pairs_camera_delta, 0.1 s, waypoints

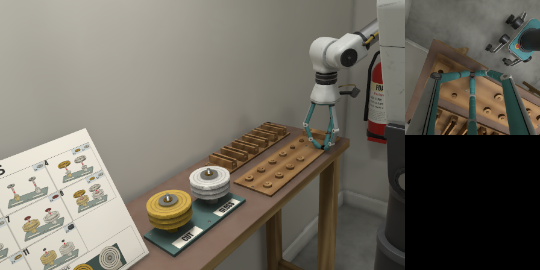R 378 33 1101, 10 91 39, -69 35 -64, 13, tips 0 -14 199, 11 7 200, -11 6 199. Base. Camera 515, -10 -91 -39

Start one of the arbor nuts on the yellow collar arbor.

position x=+1 y=+1 z=+0 rotation rx=+0.0 ry=+0.1 rz=-0.3 grip=-13 thumb thumb_x=+0 thumb_y=+11 thumb_z=-4 index index_x=-16 index_y=-10 index_z=-7 middle middle_x=+16 middle_y=-9 middle_z=-7
